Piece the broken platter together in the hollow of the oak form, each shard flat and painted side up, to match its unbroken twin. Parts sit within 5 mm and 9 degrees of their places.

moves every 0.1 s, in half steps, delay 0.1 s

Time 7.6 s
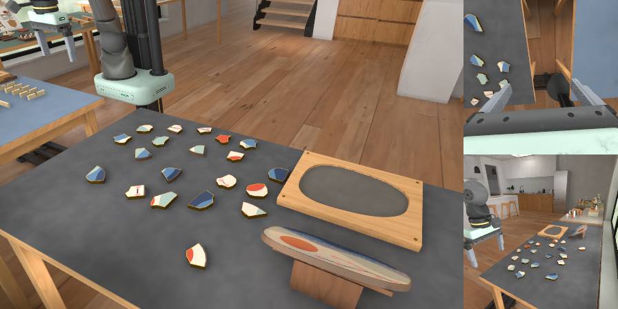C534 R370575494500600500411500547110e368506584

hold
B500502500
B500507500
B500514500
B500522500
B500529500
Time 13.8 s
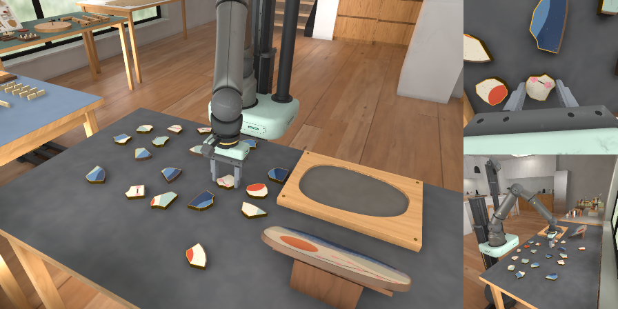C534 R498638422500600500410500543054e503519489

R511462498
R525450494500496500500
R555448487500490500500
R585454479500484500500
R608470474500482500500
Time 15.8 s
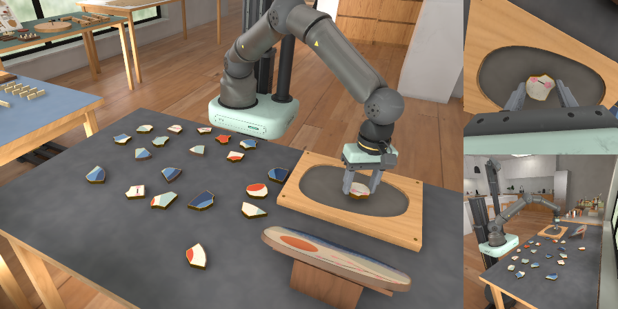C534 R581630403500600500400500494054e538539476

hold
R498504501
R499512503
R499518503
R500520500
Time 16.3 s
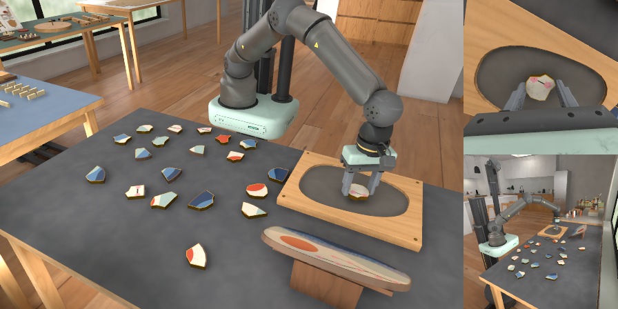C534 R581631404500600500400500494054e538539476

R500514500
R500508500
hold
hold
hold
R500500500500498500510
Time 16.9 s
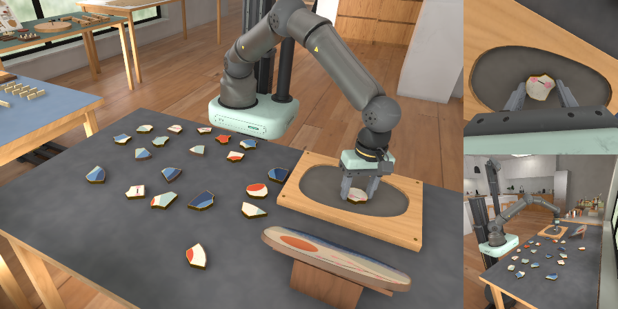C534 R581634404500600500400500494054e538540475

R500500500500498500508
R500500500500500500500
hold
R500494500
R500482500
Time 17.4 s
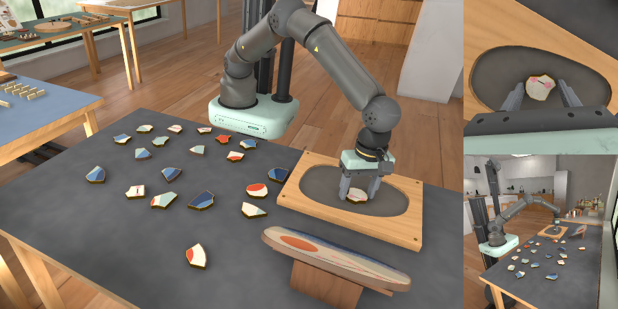C534 R581634404500600500400500494062e538540475

R493468504
R482458513
R459456529
R431460549
R409472562500500500503
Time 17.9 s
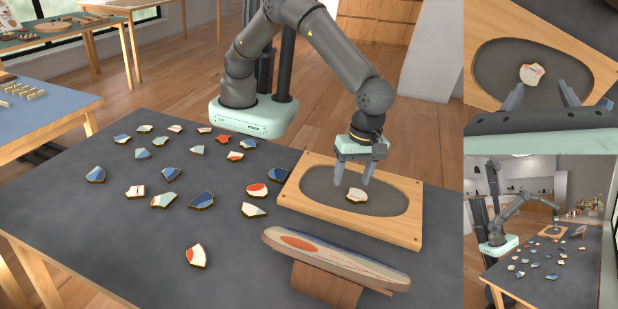C534 R574625408500600500400500494062e535533480

R400484570
R398494571
R397498572501502502500
R397500572
R397498572
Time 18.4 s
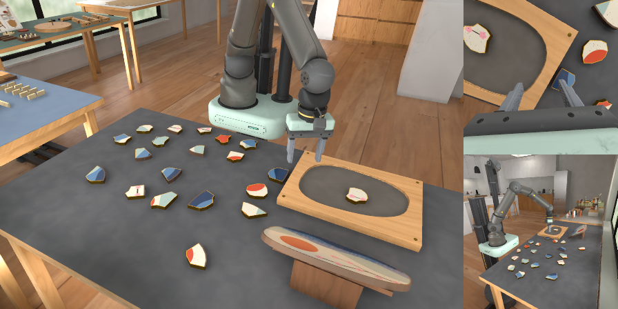C534 R547622427500600500400500495065e520515496

R397498572502500499504
R397500572
R395500573501502502500
R397500572
R397500572500500500503
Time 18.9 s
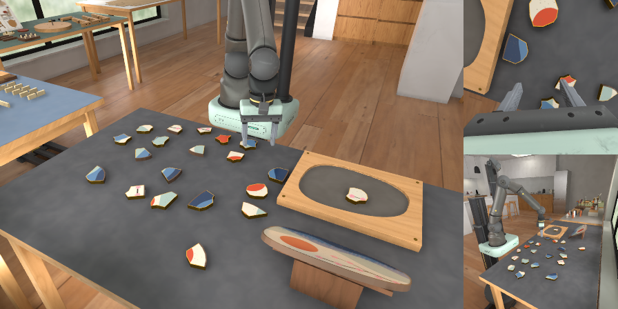C534 R515621450500600500400500495069e508504518

R397500572
R398500574
R397500572
R397500572501502502500
R397500572
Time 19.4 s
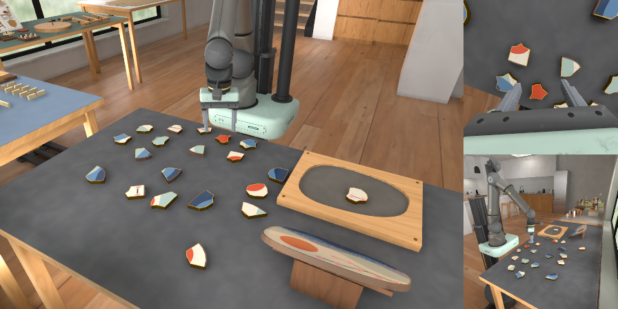C534 R489621468501600499400501495072e504500530

R397500572
R397504572
R400510570
R404520565
R422530552
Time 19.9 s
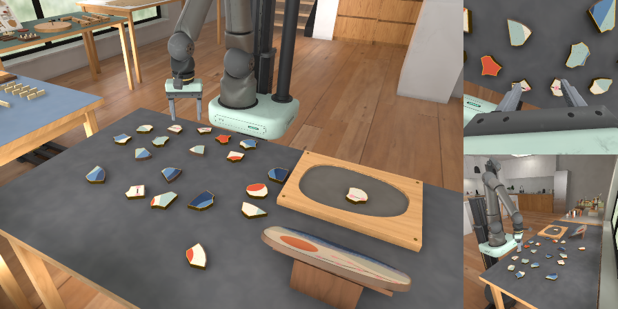C534 R462623487500600499400500496072e501499538

R449540536
R474534518
R490516506
hold
R499500498
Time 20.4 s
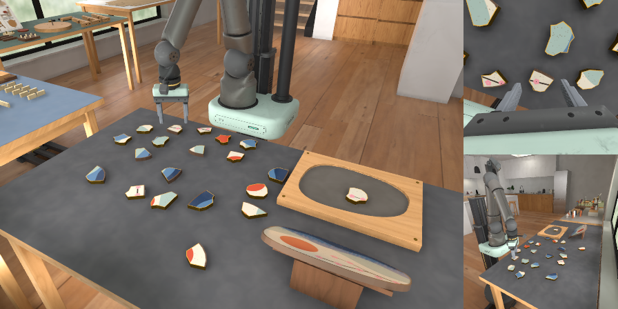C534 R452630494500600500400500496072e495501532

hold
R500510500
R498526501
R497536502
R498532501
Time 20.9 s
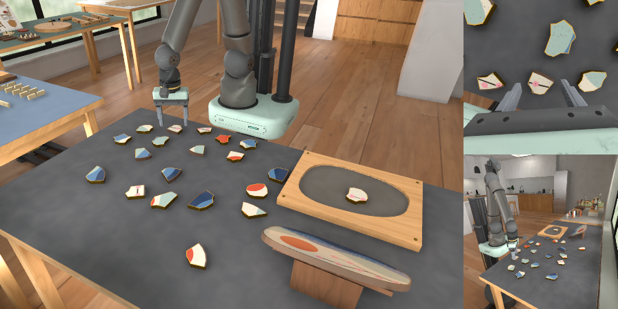C534 R452634494500600500400500496072e493502530

R500522500
R500510500
R500502500500500500460
R501500502500502500460
R500500500500500500460
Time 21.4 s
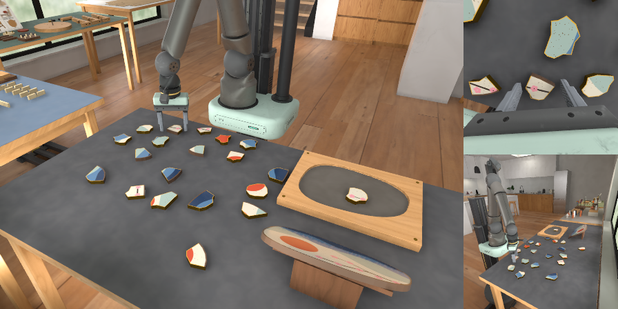C534 R452638494500600500400500496057e490503526

R500500500502500499490
R500494500502500499490
R500486500500500500490
R504470495
R511456491
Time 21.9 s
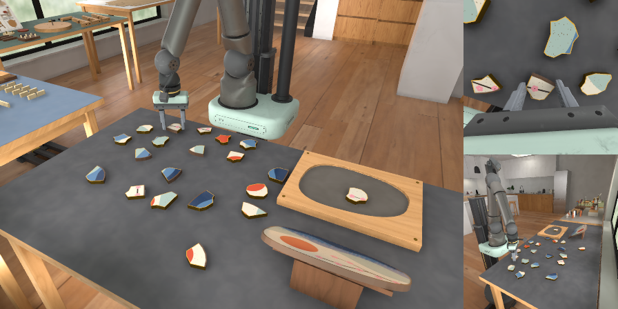C534 R452634494500600500400500497054e492502529

R529448475500498500500
R556448454500496500500
R581460437500494500500
R592476428500494500500
R594490424499494498500
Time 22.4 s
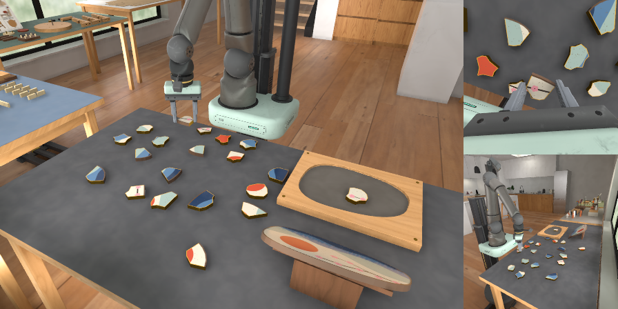C534 R466623483499600500400499493054e500500535

R596496423499494498500
R598500422499494498500
R598500422500494500500
R598500422500494500500
R598500422499494498500
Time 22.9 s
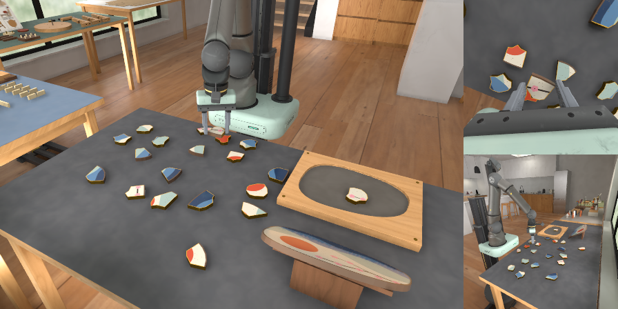C534 R492622462499600501401499488054e503501528

R596502423499494498500
R596502423499494498500
R596500423499494498500
R598500422500494500500
R598500422500494500500
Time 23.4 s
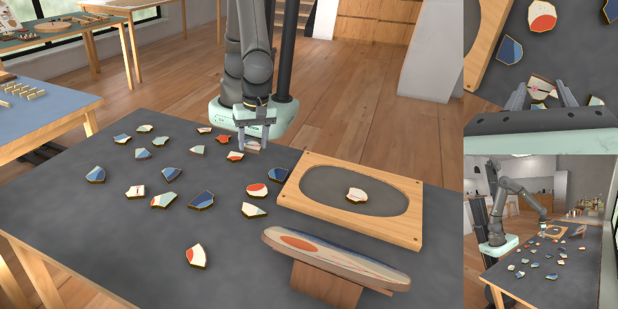C534 R519622441500600501402500482054e508506512

R596500423499494498500e540534438
R596500423499494498500e544538441
R598500422498494501500e542544439
R596500423498494501500
R597500425499494498500
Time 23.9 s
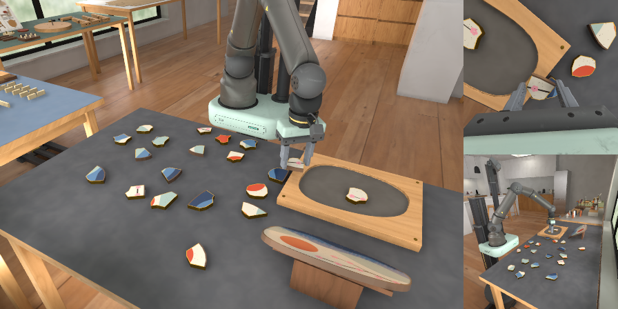C534 R546623419499600501403500477054e518516494

R596502423499494498500
R596504423499494498500
R594508424497494499500
R589512427498494501500
R573520439500494500500
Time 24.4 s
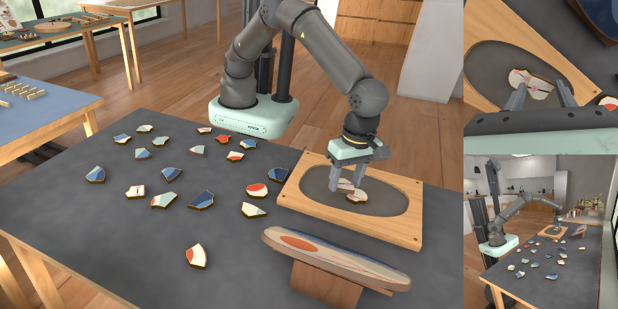C534 R572624398500600501404500471054e532535477

R549530458
R528526476
R511512491497500499500
hold
hold
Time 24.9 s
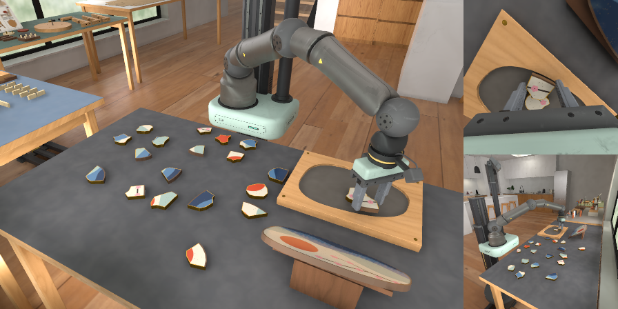C534 R582629391500600500405500469054e541552469

hold
R502504499
R502510499
R502512499
R500510500
R501506502
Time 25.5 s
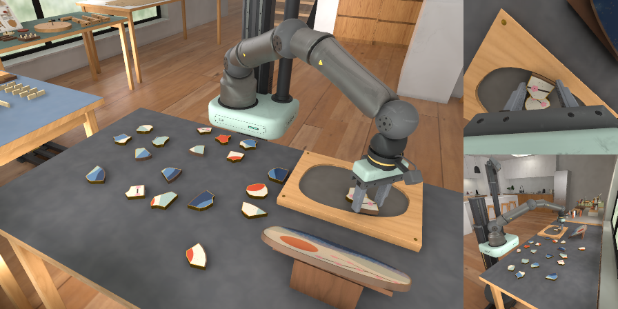C534 R582631390500600500405500469054e541553469

R499502503
R499502503
R501504502
R500508500
R500510500
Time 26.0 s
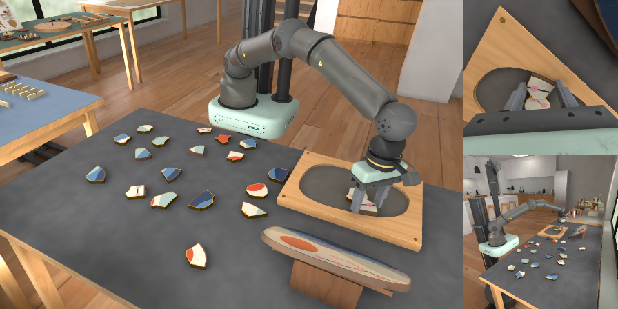C534 R582632391500600500405500469054e541553469

R500508500
hold
hold
R500500500500498500510
R500500500500498500508
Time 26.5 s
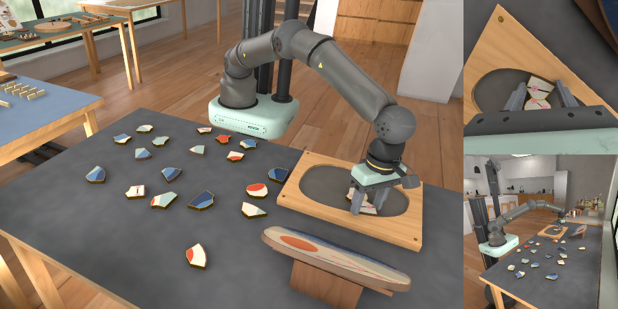C534 R582634391500600500405500469054e541553468

hold
hold
R500498500
R500488500
R497476502500502500500
R486462508500504500500
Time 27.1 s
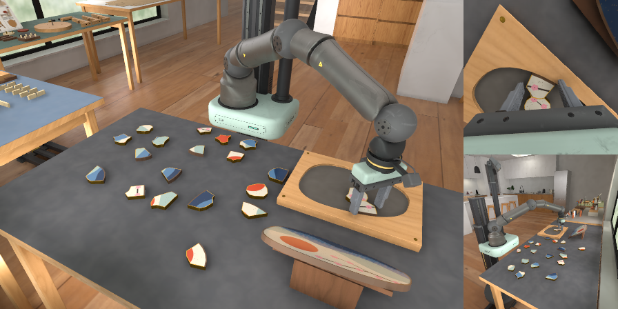C534 R582632391500600500405500468062e541553469

R469456519500510500500
R440460539500518500500
R413470558500526500500
R398482567500530500500
R394492569502532499500
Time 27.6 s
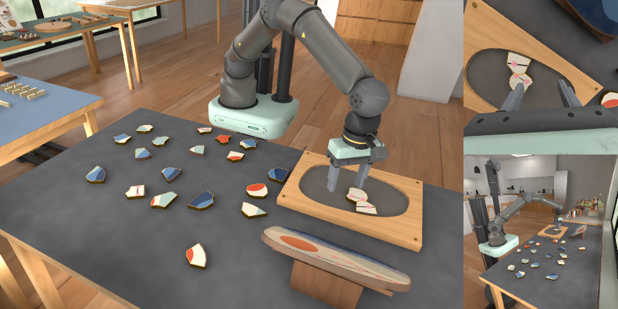C534 R567622401500600499401500484062e533536477

R393498570502534499500
R391498571501534502500
R392500573501532502500
R392500573503532501500
R391500571503532501500
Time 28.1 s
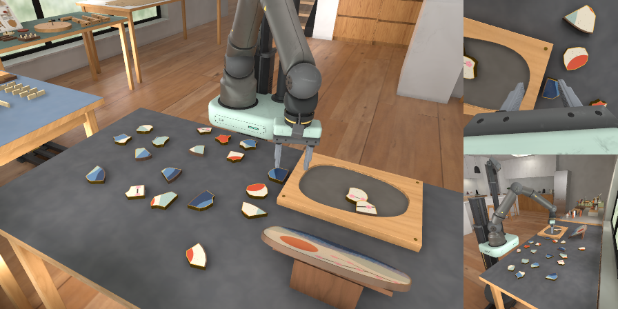C534 R537622420500600500401500515062e519517493

R393500570500532500500
R393500570500534500500
R393500570501532502500
R393500570503532501500
R393500570500532500500
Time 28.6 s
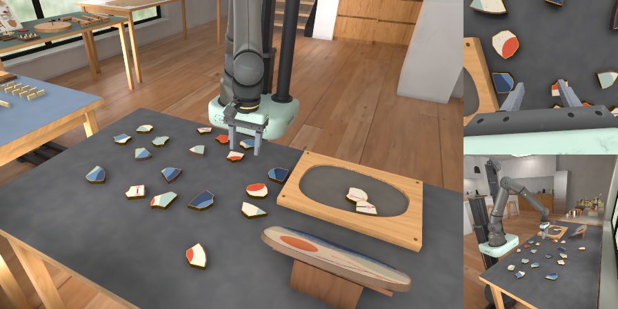C534 R508622440500600500411500545062e509507509

R391500571500532500500
R393500570501532502500
R393500570503534501500
R393500570501534502500
R393500570501532502500
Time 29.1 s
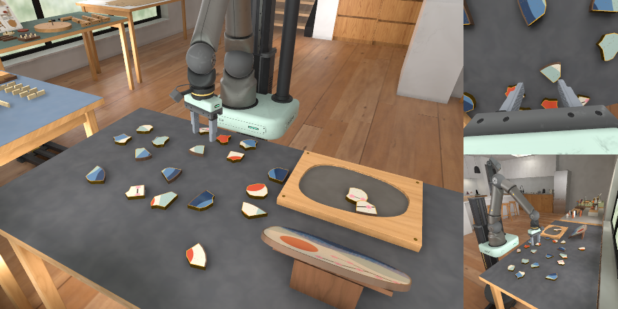C534 R478622459500600500429500571062e503503521

R393498570500532500500
R393500570500532500500
R393500570501532502500
R393502570501532502500
R393506570500532500500
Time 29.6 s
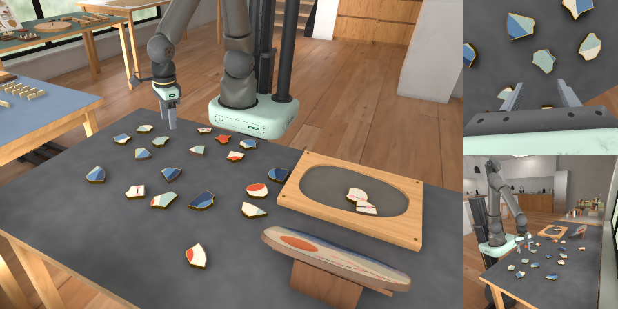C534 R448622479500600500454500589062e496502526

R398516567500532500500
R405526560501528502500
R433534543501520502500
R462538526501512502500
R483526510501506502500
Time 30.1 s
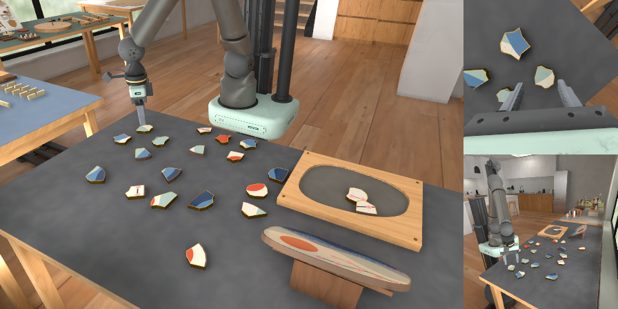C534 R425628494500600500477500597062e485506522

R495510503
R500500500500500500500
R502500499
R502504499
R500518500
R501534502
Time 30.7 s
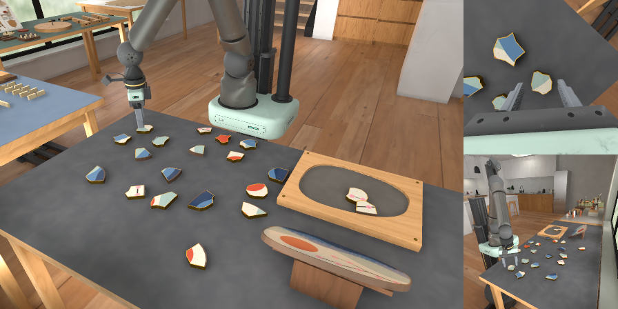C534 R424631495500600500479500598062e481508519

R501538502
R500530500
R500516500
R500506500500500500460
R500500500500500500460
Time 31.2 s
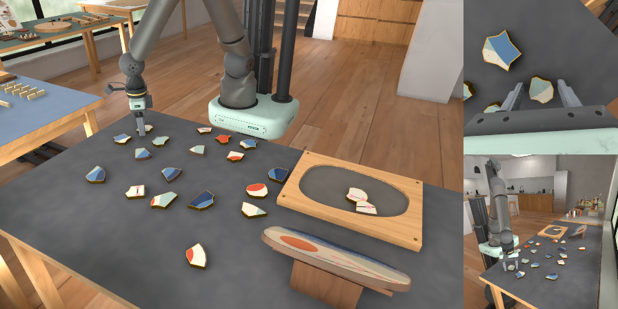C534 R424639495500600500479500598062e478510516

R500498500500500500460
R500498500500500500490
R500498500500500500490
R500490500500500500490
R502478499
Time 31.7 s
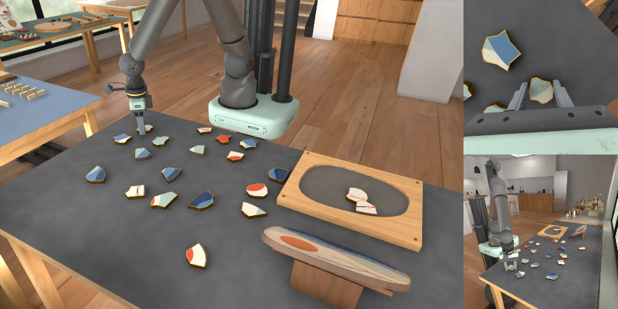C534 R424639495500600500479500598045e478510516

R509462495500496500500
R519448489500490500500
R547444474500476500500
R577450458500462500500
R598466445500452500500
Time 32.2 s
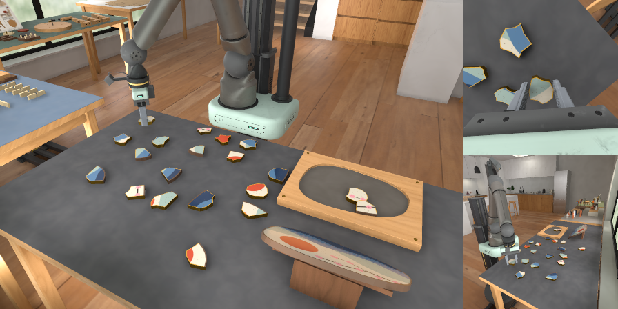C534 R429628492500600500470500595045e486505522

R605482441500446500500
R608492439502444499500
R610496438501444497500
R610500438499444498500
R610500438499444498500
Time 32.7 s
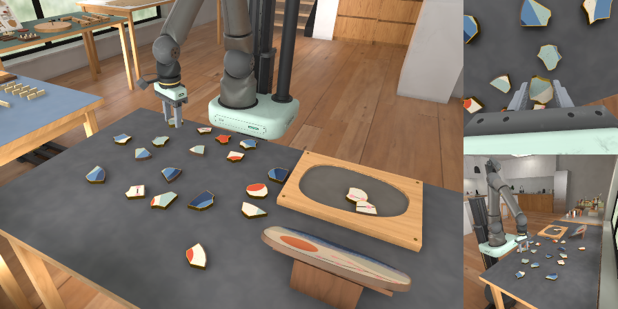C534 R458622476500600501428499569045e498501528

R611500440499444498500
R610502438500446500500
R610500438500446500500
R610500438499444498500
R608500439499444498500
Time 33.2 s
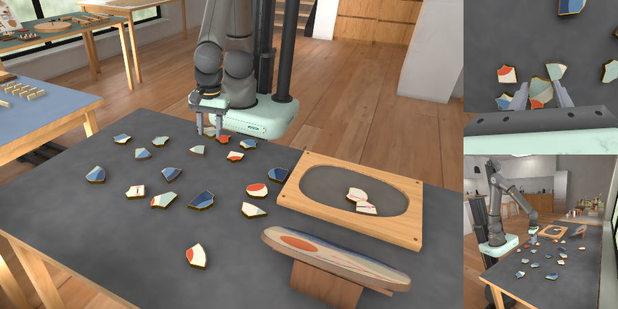C534 R488623459499600500403499523045e503502523

R608500439499444498500
R610500438500446500500
R610500438500446500500e530520449
R610500438499444498500
R609500441499444498500
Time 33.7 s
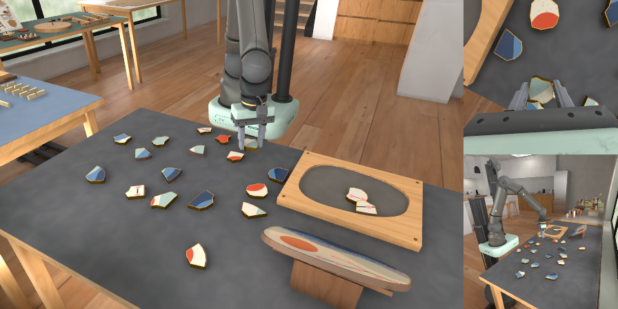C534 R518623442499600500405500470045e509506511

R608500439500444500500
R610500438500444500500
R610500438499446498500
R608500439499446498500
R608500439500444500500
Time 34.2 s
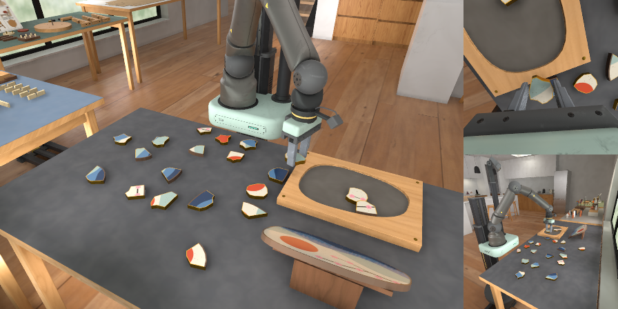C534 R548622425500600500433500426045e517516495

R610500438500444500500
R610502438499446498500
R608506439499446498500
R603512442497448499500
R594520447497452499500
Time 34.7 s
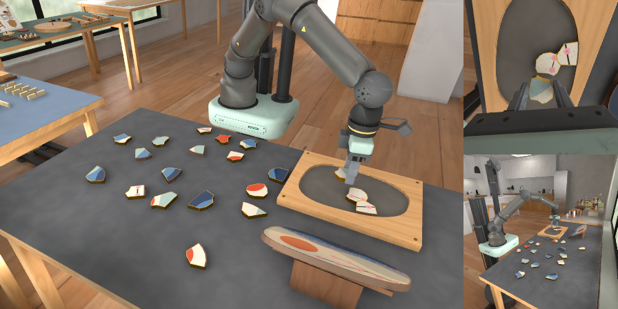C534 R581623407500600501485501401045e533539475

R570530462499464498500
R543536474500478500500
R518522487
R507508496
R500500500499500498500
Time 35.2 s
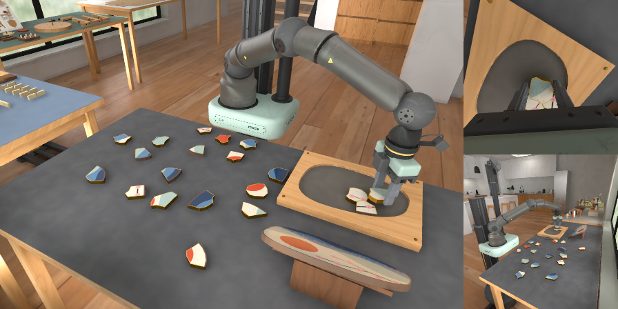C534 R595630399500600501509501400045e541552469

hold
hold
R497504499
R497508499
R499510498
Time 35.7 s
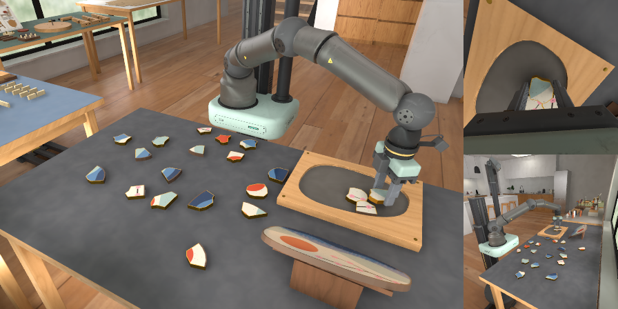C534 R595631399500600500509500400045e541552469

R500508500
R498506501
R497504499498502501500
R497508499
R500514500500500500500
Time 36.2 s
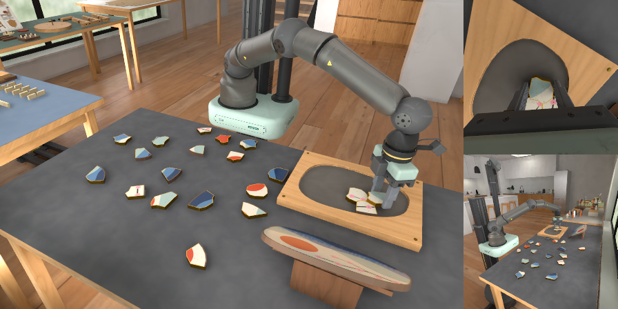C534 R594633399500600500508500400045e541552469

R500512500
hold
hold
hold
R500500500500500500510
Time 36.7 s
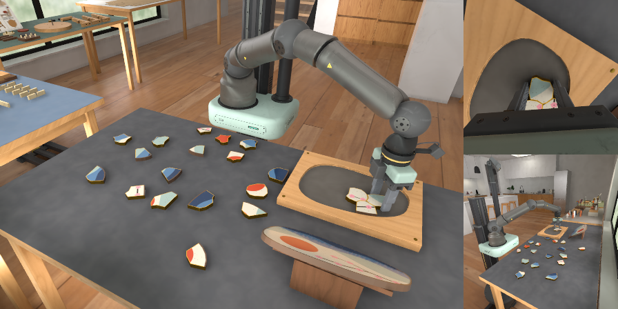C534 R594635399500600500508500400045e541553469

R500500500500500500507
hold
hold
R500498500
R500488500
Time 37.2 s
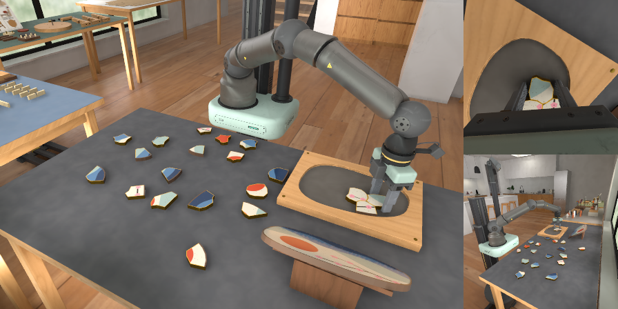C534 R594635399500600500508500400052e541553469

R498476501
R488462507500502500500
R472454515500504500503
R441456529500510500500
R414466543500514500503
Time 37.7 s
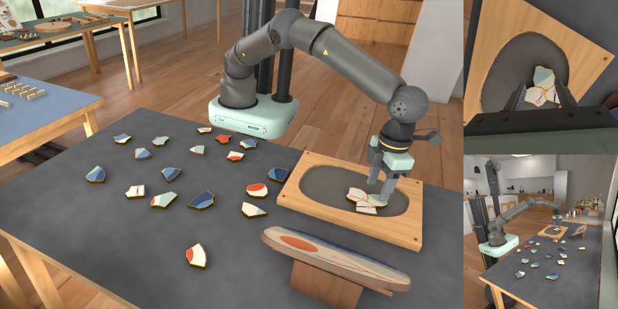C534 R590626401500600500506500400055e538547471

R394476553500516500500
R389488556500518500503
R387496557503518501500
R388500559503518501503
R387500557500518500500
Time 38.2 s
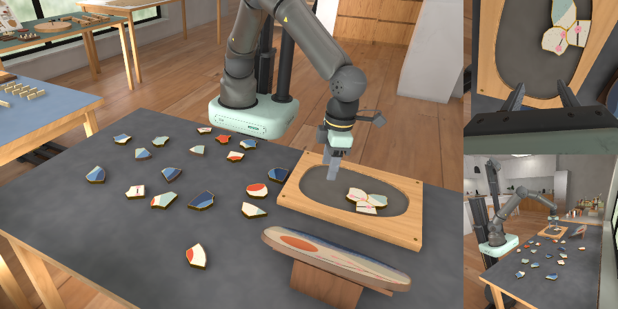C534 R560622416500600500490500401063e520525484

R387500557500518500503
R387500557503518501500
R387500557503518501504
R387500557500518500500
R390500558500518500503
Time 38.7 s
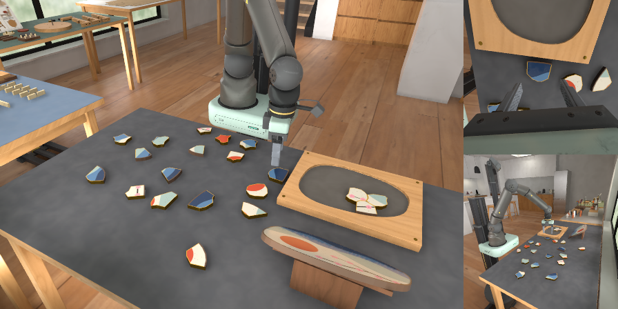C534 R529622432500600500473500404070e507512500

R390500558501518502500
R387500557501518502503
R387498557500518500500
R387498557502518499500
R387500557503518501500
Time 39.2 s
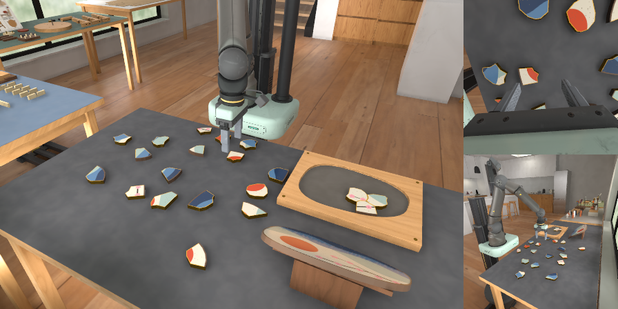C534 R498622448501600499456500410076e500505516

R389502556501518502500
R389500556501518502500
R387500557501518502500
R387502557500518500500
R389506556500516500500
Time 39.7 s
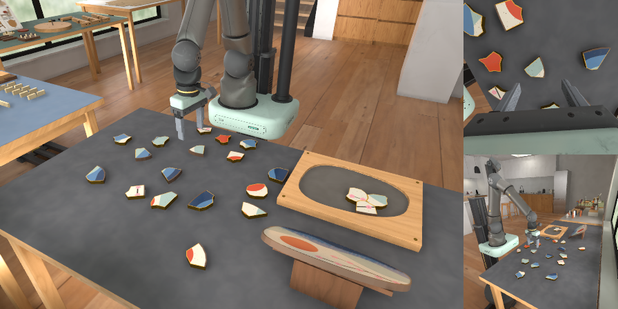C534 R465622465500600500440500420076e493503526

R394516553501516502500
R405526548501516502500
R430534535500512500500
R459538521500506500500
R484526508
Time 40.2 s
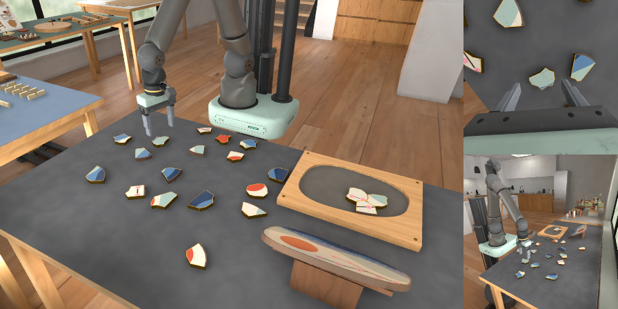C534 R443629476501600500431501427076e483505524

hold
hold
R500500500
R500504500
R498518501
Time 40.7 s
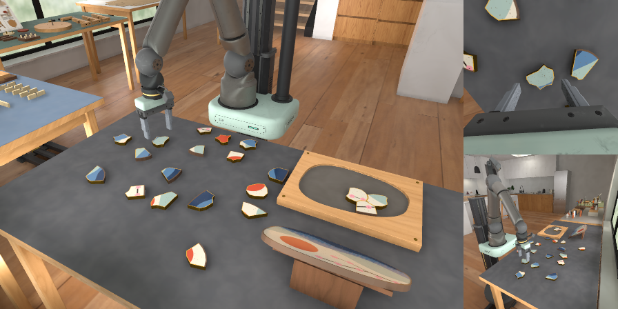C534 R442631476500600500431500427076e482506523

R499534503
R499538503
R500532500
R500518500
R500504500500500500460
